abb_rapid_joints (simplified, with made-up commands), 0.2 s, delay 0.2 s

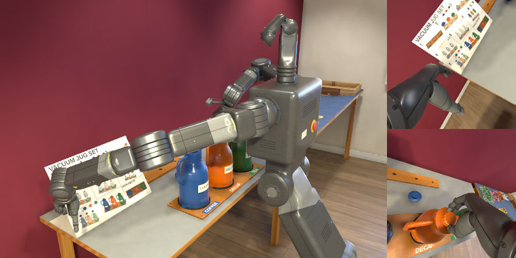R joints 101 39 -107 135 60 -101 130, 364 -164 286, 0 0 -100, 82 -57 0, 26, tips 5 26 123, 26 65 125, 7 69 125, -10 43 56, -22 42 51. L joints 82 68 -110 51 145 -48 -73, 486 572 164, 0 0 -100, -86 51 0, 92, tips 15 6 125, 23 -101 125, 6 -100 125, -10 -41 66, -21 -39 59. Torso joints 364. Base. Camera -410 1107 811, 56 -76 -33, -81 -58 -2
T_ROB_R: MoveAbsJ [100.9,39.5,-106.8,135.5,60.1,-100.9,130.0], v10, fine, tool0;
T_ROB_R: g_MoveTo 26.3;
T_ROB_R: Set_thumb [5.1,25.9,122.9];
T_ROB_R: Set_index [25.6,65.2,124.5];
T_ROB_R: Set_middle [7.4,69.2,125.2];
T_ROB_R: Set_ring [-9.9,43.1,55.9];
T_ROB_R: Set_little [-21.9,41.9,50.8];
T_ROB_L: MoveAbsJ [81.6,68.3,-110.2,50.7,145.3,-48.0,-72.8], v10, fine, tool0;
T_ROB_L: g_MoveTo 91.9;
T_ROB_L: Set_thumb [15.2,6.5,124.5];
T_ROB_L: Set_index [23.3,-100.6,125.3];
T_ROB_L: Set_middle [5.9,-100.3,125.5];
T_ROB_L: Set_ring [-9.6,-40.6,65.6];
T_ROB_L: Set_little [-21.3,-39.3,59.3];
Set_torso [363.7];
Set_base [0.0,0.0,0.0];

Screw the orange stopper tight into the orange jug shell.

T_ROB_R: MoveAbsJ [103.6,35.2,-109.6,131.9,67.0,-102.9,140.4], v100, fine, tool0;
T_ROB_R: g_MoveTo 11.7;
T_ROB_R: Set_thumb [27.6,67.0,103.8];
T_ROB_R: Set_index [20.5,46.6,117.6];
T_ROB_R: Set_middle [5.3,47.0,116.1];
T_ROB_R: Set_ring [-10.1,42.7,55.6];
T_ROB_R: Set_little [-21.5,41.9,50.7];
T_ROB_L: MoveAbsJ [81.6,68.3,-110.3,50.8,145.2,-48.0,-72.7], v10, fine, tool0;
T_ROB_L: g_MoveTo 92.0;
T_ROB_L: Set_thumb [15.1,6.6,124.5];
T_ROB_L: Set_index [23.4,-99.8,125.9];
T_ROB_L: Set_middle [5.9,-100.7,125.4];
T_ROB_L: Set_ring [-9.6,-40.6,64.9];
T_ROB_L: Set_little [-21.3,-39.6,59.4];
Set_base [0.0,-0.1,0.0];
